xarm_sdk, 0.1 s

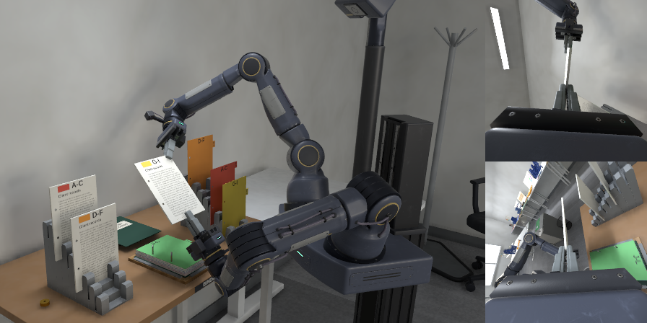R 500 -268 350, 24 83 -49, 44 -55 -71, 3. L 466 -114 209, 44 -56 71, 45 -55 -71, 3. Base. Camera 718 1175 746, -29 -92 -27, -95 29 4
right.set_servo_cartesian([499.9, -268.4, 350.1, -124.9, -30.1, 3.1])
right.set_gripper_position(25)
left.set_servo_cartesian([465.6, -113.7, 208.9, -45.1, 0.5, -141.3])
left.set_gripper_position(25)
base.move(0.0, 0.0, 0.0)

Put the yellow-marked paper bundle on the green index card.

right.set_servo_cartesian([499.8, -268.5, 350.4, -124.8, -30.1, 3.1])
right.set_gripper_position(141)
left.set_servo_cartesian([465.5, -113.7, 208.9, -45.0, 0.5, -141.3])
left.set_gripper_position(0)
